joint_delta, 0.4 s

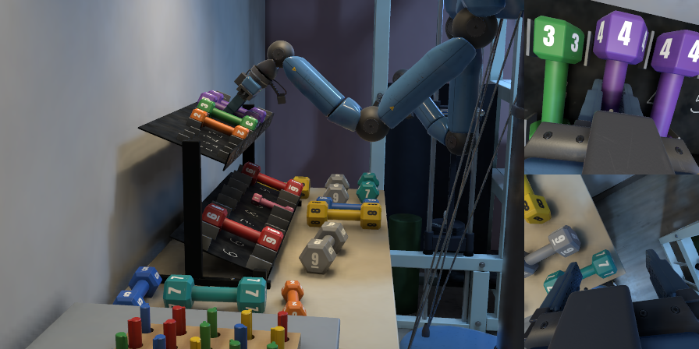R joints 42 -8 140 14 -106 -23, 369 -402 213, 47 -10 -88, -20 -98 0, 94. L joints -1 38 94 -3 -90 4, 744 214 350, 67 4 -74, 6 -100 0, 28. Torso joints 646. Base. Camera 231 2139 587, 21 -96 -21, -98 -21 0

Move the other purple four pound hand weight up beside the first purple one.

L500496502499506500517 B500500500
